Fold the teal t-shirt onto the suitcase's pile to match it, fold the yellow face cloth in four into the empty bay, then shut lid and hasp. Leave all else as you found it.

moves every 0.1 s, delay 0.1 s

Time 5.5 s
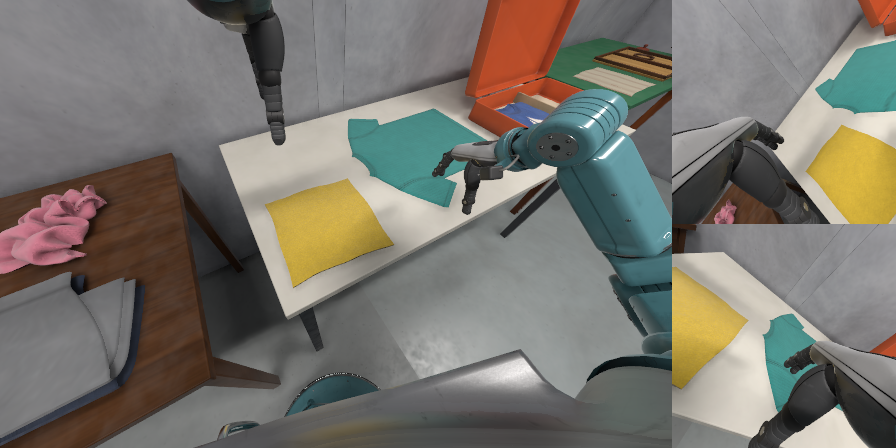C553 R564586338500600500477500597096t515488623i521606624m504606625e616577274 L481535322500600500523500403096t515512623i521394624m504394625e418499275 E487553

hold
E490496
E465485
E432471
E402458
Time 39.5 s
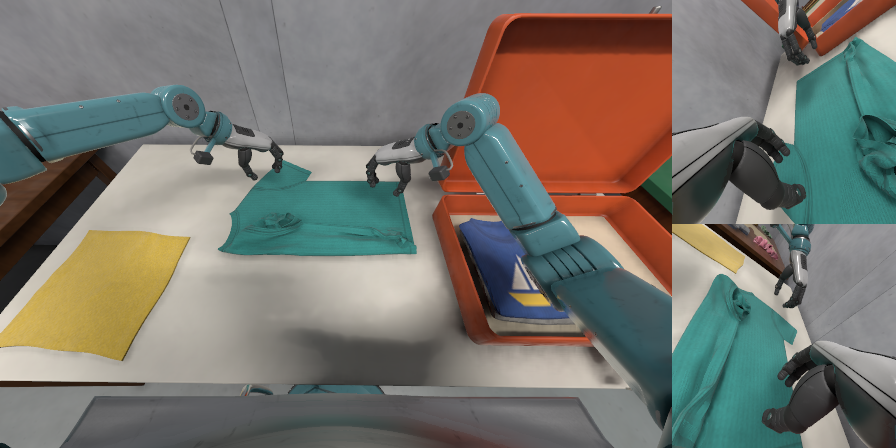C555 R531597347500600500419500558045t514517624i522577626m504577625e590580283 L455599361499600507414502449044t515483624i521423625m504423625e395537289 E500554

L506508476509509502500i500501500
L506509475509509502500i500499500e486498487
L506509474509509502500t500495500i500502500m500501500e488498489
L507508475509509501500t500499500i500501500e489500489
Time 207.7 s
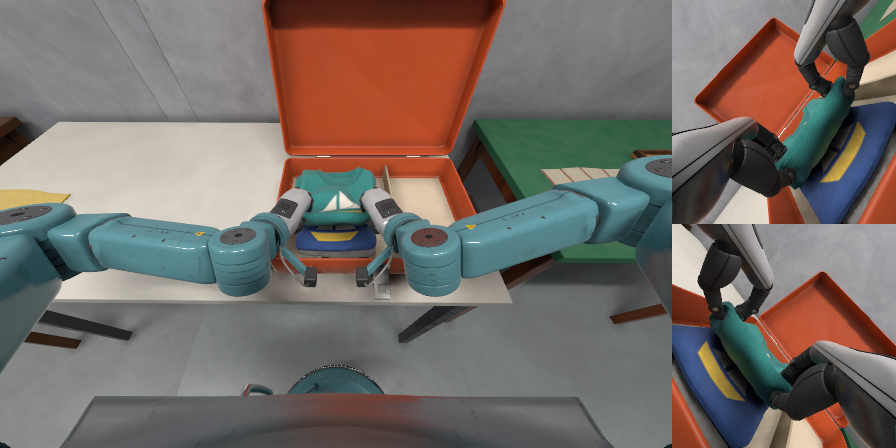C555 R520598323499591541473460588005t517540622i520560625m504560625e598550293 L483598323501591541472540413004t515460622i521441624m504440624e402565287 E500554

R500507495 L500507494498500500500
R500506496499500500500 L499506495
R500505496499500500500 L499505496499500500500
hold
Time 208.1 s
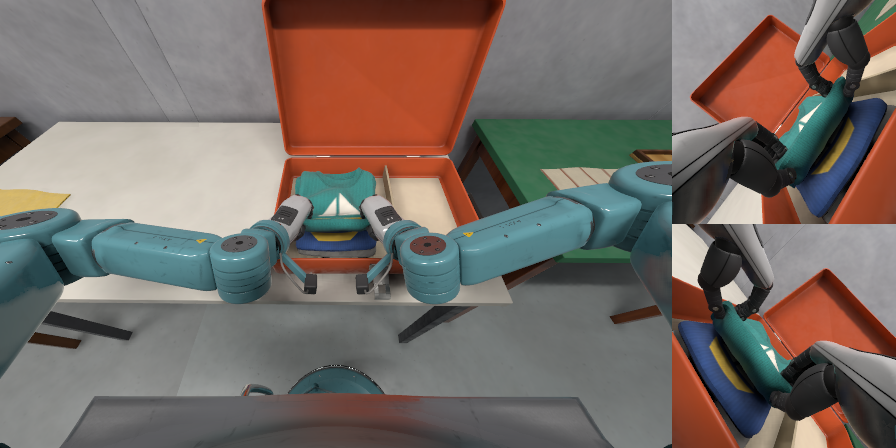C555 R520601321499592539473462588005t517540622i520560625m504560625e598552293 L483601321501592539472538412004t515460622i521441624m504440624e402566287 E500554

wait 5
R500500499 L500500499
R500500498 L500500498
R500501497 L500501497
R501501497 L500501497
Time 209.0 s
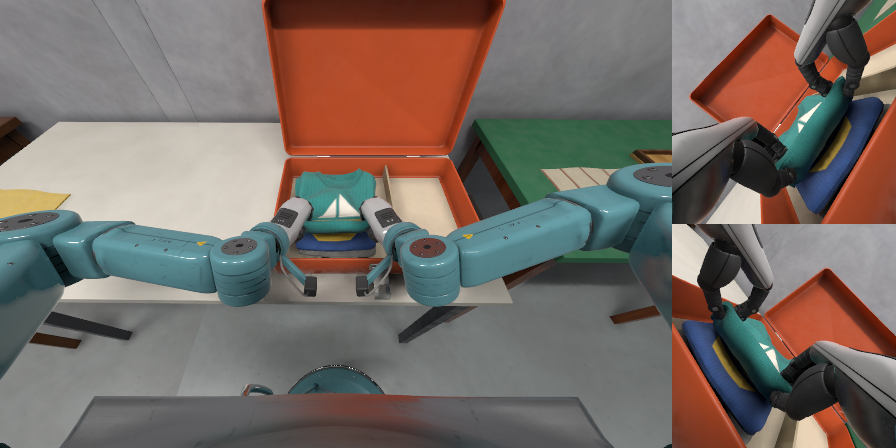C555 R519601320499592539473462588005t517540622i520560625m504560624e598553293 L483601320501592539472538412004t515460622i521441624m504440624e402567286 E500554

hold
R500500499 L500500499
hold
hold
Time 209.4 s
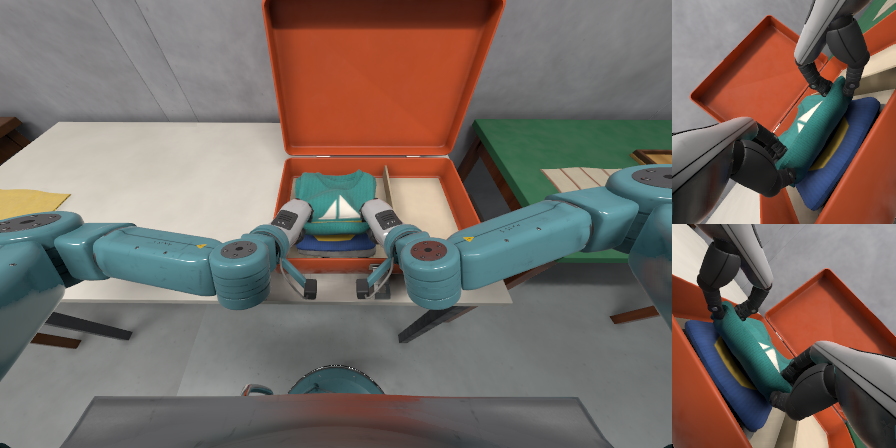C555 R520601319499592539473462588005t517540622i520560625m504560624e598553292 L483601319501592539472538412004t515460622i521441624m504440624e402567286 E500554

R500500501 L501499502
R499499502 L501499503
R498499502 L501499504
R498499502 L501499503
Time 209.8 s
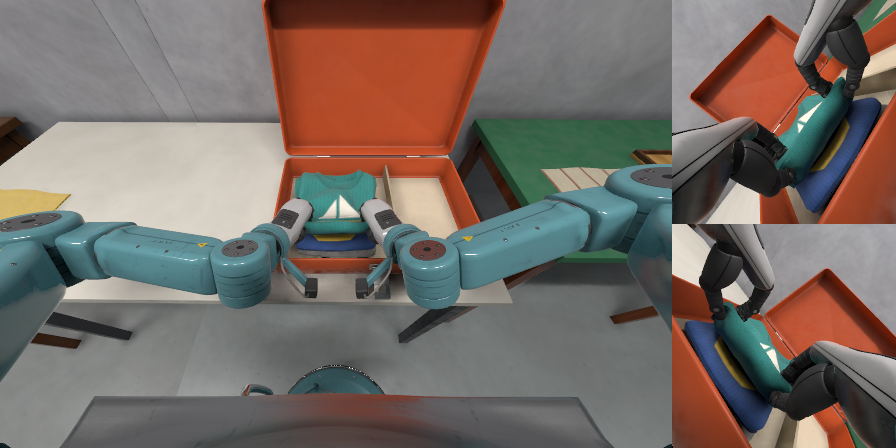C555 R519601319499592539473462588005t517540622i520560625m504560624e598553293 L483601320501592539472538412004t515460622i521441624m504440624e402567286 E500554

R499499502t499507498i500492498m500497499 L501499502t502494498i500506498m500502500
R500499502t498497501i501499500m500501500 L501499502t501503501i500499500m500498501
R500499502t498491502i501503501m500504501 L500499502t500510502i500495501m500496501
R499499502t498491502 L500500502t500510502i500495501
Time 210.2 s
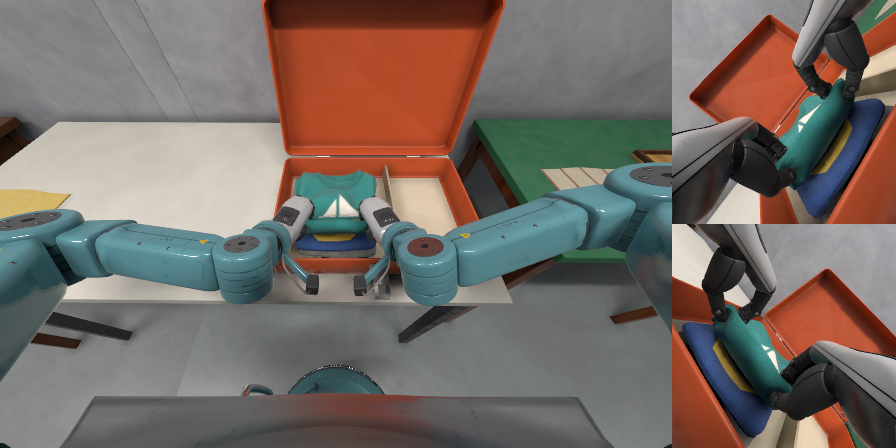C555 R519601320499592539473462588007t517538623i521560625m504560625e597553293 L484601321501592539472538412006t515461622i521441624m504439624e403567287 E500554

R499499502t498490501i500507500m500506500 L500500502t500512502i500493501m500495501
R500499502t499495500i500503500m500502500 Lt500505501i500497501m500498501
Rt500495500i500505500m500504500 L500499501t500505500i500496500m500496500
R501499501t500499500i500501500m500501500 Lt500501500i500499500m500498500
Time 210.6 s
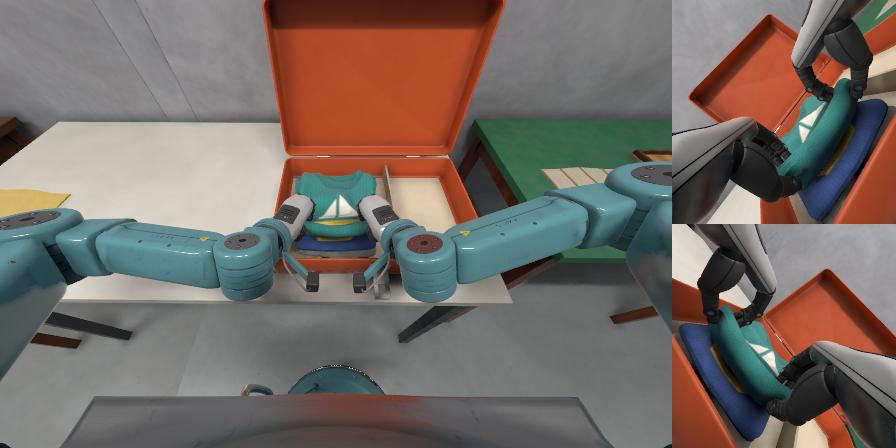C555 R519600321499592539473462588024t515527625i521566625m504566625e597553293 L484601322501592539472538412024t515473625i521434626m504434626e403567287 E500554

R500499502t500497500i500504500m500504500 L500499500t500503500i500496500m500496500
R501499502t500499500i500502500m500502500 L500499500t500501500i500498500m500498500
R502499501t500498500i500503500m500503500 L499498500t500502500i500497500m500497500e498495502
R504499501 L497499500i500499500m500499500
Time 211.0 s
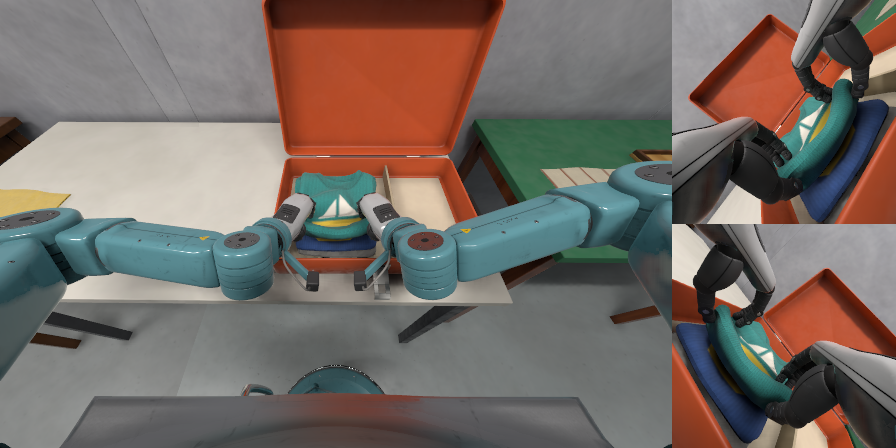C555 R519600322499592539473462588029t515525625i521569626m504569625e598552293 L484600322501592539472538412029t515475625i521431626m504431626e403566287 E500554

R505499500t500498500 L495499500t500502500i500499500m500499500
R506499500i500501500m500501500 L493499500t500502500i500499500m500499500
R508499500 L492498500
R509499499t500498500i500501500m500501500e509494496 L491499500i500499500m500499500
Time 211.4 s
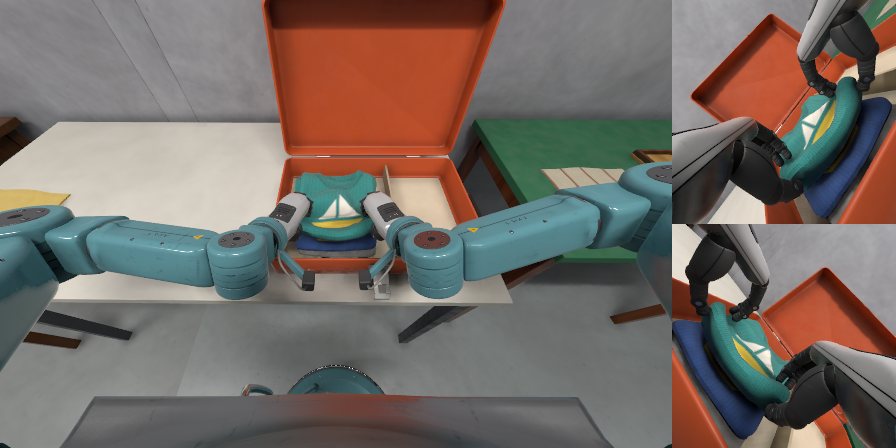C555 R521599322499592539473462588033t515523625i521571626m504571625e601551291 L481600322501592539472538412033t515477625i521429626m504429626e400564286 E500554

R510499499i500501500 L490499500i500499500
R510499499i500501500m500501500 L489499499t500501500i500499500m500499500
R511499499 L489499499
R511499499 L490499499
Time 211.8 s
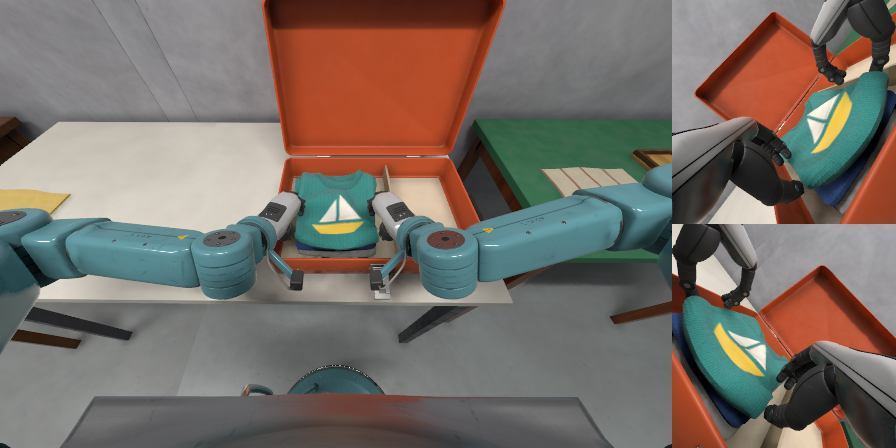C555 R525599322499592539473462588035t515521625i521572626m504572625e604550289 L478599322501592539472538412035t515478625i521428626m504428626e396563284 E500554

R507499499 L493499499
hold
hold
hold
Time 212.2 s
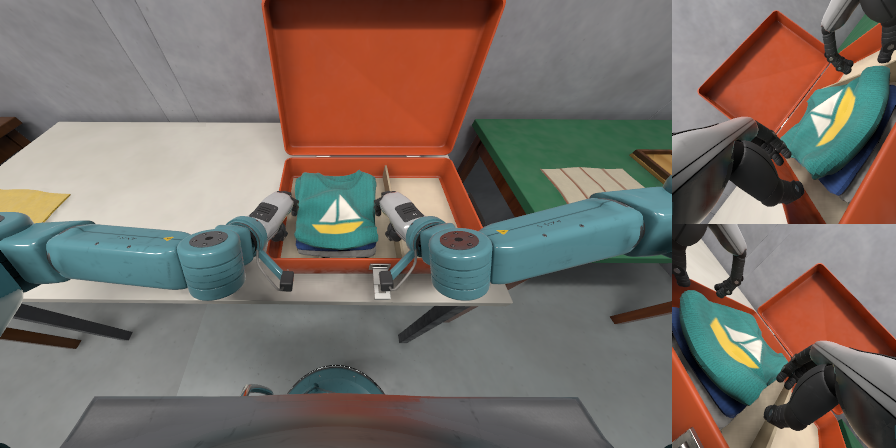C555 R528599321499592539473462588036t515521625i521572626m504572625e607549287 L475599321501592539472538412036t515478625i521428626m504428626e393562282 E500554

R501495502498500501500i500501500m500501500 L500495502498500499500t501501500i500499500m500499500
R501490503495500501500t501498500i500502500m500502500 L499490504495500499500t501502500i500498500m500498500
R502485504493500501500 L498485505493500499500t500502500
R504483505492500502500i500502500 L496482506492500498500t500502500
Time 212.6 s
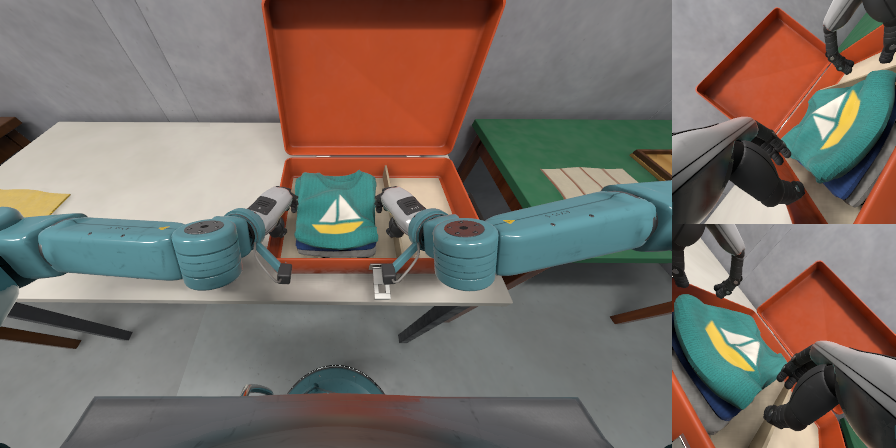C555 R528595322498594534473467591039t515520625i521574626m504574625e609546287 L474595322502594533473533410039t515480625i521426626m504426626e393559283 E500554

R505482506492499502500t500499500m500501500e510478493 L494480507491500498500i500499500m501499500e492479501
R506481507491499502500t500498500i500502500m500502500 L492480507490501498500t500502500i500498500m501498500e491477499
R508480508491499501500 L490480506491501499500e490478497
R510481508492498500500t500498500 L488481505492501499500t500502500
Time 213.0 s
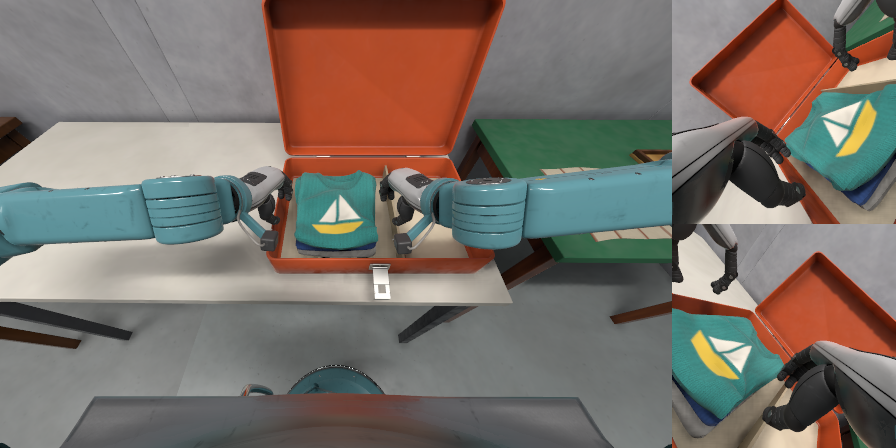C555 R530588324496597523473477593041t515519625i521575626m504575625e612539285 L472588324505597522473522406042t515481625i521425626m504425626e390552283 E500554

R513481507493498499500t500498500i500502500m500502500 L485482506493502501500t500502500i500498500m500498500
R517482507493498499500t500498500 L481483506494502502500t500502500
R520483507494498499500t500497500i500502500m500502500 L478484507495502502500t500503500i500497500m500497500
R522486507495498498500t500498500 L477485507495502501500t500502500i500498500m500498500
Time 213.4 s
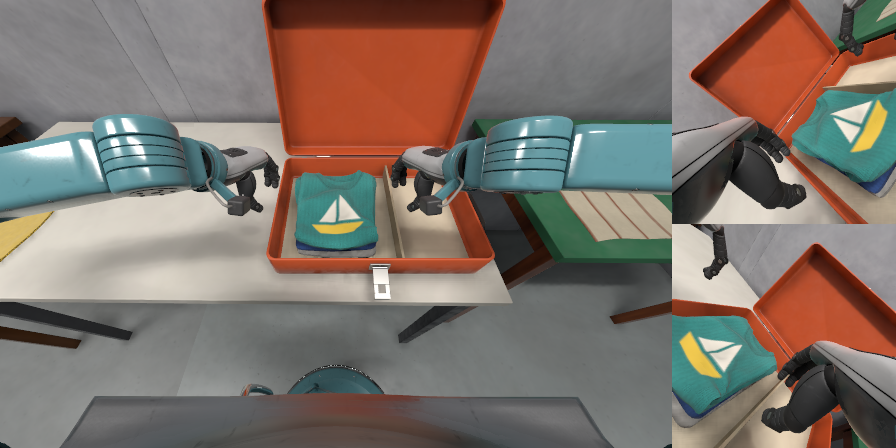C555 R537581327496599512470487594046t515517625i522577626m504577625e617532280 L465581326504599512470513405046t515483625i521423626m505423626e385545279 E500554

R522488506495498498500t500498500i500502500m501502500 L477488506495502501500t500502500i500498500m500498500
R521489505496498499500t500498500 L477490506496502501500t500502500i500498500
R519491504496498499500i500502500m500502500 L479492506496502501500m500499500
R516494504497499499500 L483494505497501501500
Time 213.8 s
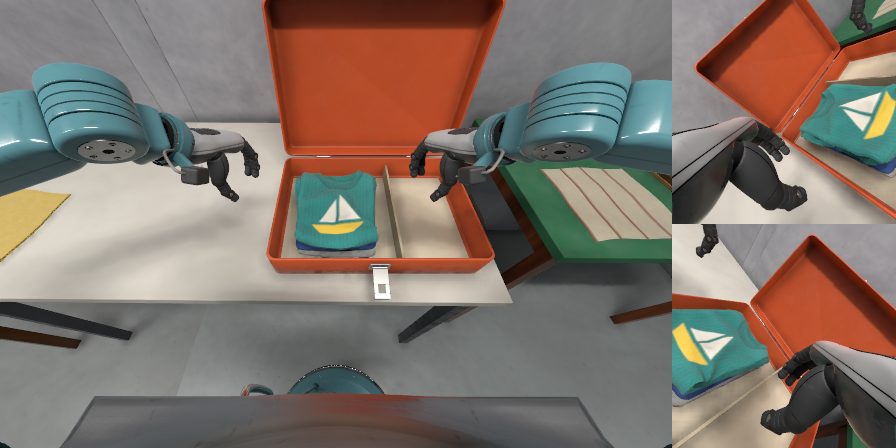C555 R546576329498600506467494594050t515514625i522579626m504579625e622529273 L455576329502600506467506406050t515486625i521420626m504420626e380541274 E500554

R509497503 L491497503
hold
hold
hold
B500502500
